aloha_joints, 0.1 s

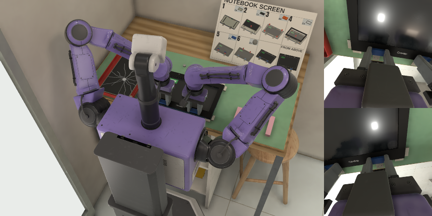R joints 135 28 61 129 -39 -76 105, 329 -57 40, 0 0 -100, 0 -100 0, 35. L joints 149 26 48 132 -33 -65 91, 329 87 41, 0 0 -100, 0 -100 0, 36. Torso joints 637. Base. Camera -562 -357 1228, 56 28 -78, 39 -92 -6
[2.600, 0.457, 0.836, 2.312, -0.574, -1.135, 1.587, 0.38, 2.355, 0.490, 1.060, 2.254, -0.680, -1.320, 1.834, 0.38, 0.637, 0.000, 0.000, 0.000]

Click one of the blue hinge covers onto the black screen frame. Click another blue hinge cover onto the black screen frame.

[2.581, 0.446, 0.824, 2.310, -0.596, -1.112, 1.584, 0.00, 2.339, 0.480, 1.047, 2.252, -0.704, -1.302, 1.833, 0.26, 0.637, 0.000, 0.000, 0.000]
